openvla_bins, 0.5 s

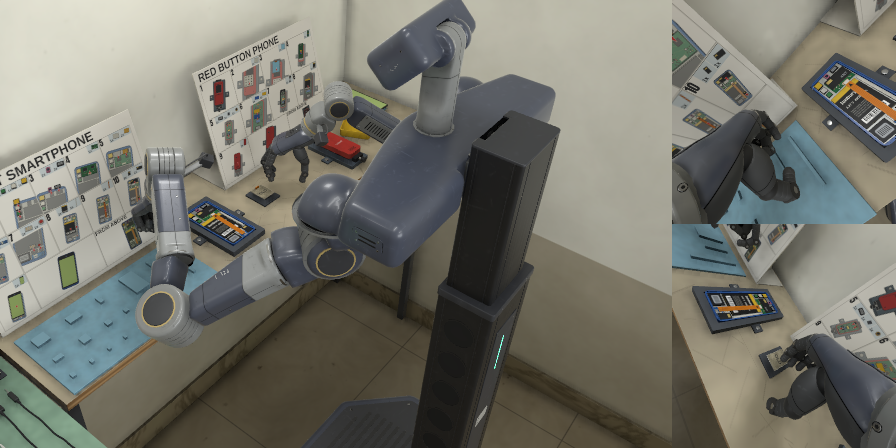R -117 -114 1697, -4 77 64, -100 -8 3, 58, tips 15 11 125, 21 84 126, 4 83 125, -12 84 122, -28 89 109. L -356 30 1513, 14 87 48, 66 28 -70, 28, tips 16 -17 107, 16 -77 108, 6 -43 74, -10 -40 66, -22 -40 59. Base. Camera 1078, 4 -77 -64

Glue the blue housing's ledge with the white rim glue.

192 87 180 128 151 146 111 128 131 128 128 122 128 128 123 128 128 123 128 128 119 128 128 128 128 128 128 128 75 128 128 128 128 128 128 128 128 128 128 128 128 128 128 128 128 128 128
